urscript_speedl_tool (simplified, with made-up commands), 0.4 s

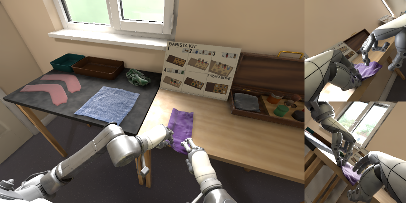R 141 541 286, -11 72 68, -12 -69 71, 54, tips 13 17 134, 26 87 135, 7 88 135, -11 44 70. L 74 526 335, 44 84 33, -67 55 -51, 0, tips 17 -40 135, 25 -54 135, 8 -54 136, -11 -47 60. Base. Head 17 41. Camera 549, 0 66 75, 100 0 0

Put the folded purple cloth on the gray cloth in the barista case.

right: speedl(in_tool([0.007, 0.019, 0.025, -0.07, -0.02, 0.02]), a=5)
right: rq_move(129)
right: set_thumb([0.002, 0.012, 0.000])
right: set_index([0.000, -0.008, 0.000])
right: set_middle([0.000, -0.007, -0.001])
right: set_ring([0.000, 0.000, 0.000])
left: speedl(in_tool([0.000, 0.000, 0.000, 0.00, 0.00, 0.00]), a=5)
left: rq_move(255)
left: set_thumb([0.000, 0.000, 0.000])
left: set_index([0.000, 0.000, 0.000])
left: set_middle([0.000, 0.000, 0.000])
left: set_ring([0.000, 0.000, 0.000])
set_base([0.000, 0.000, 0.000])
set_head([0.00, 0.00])
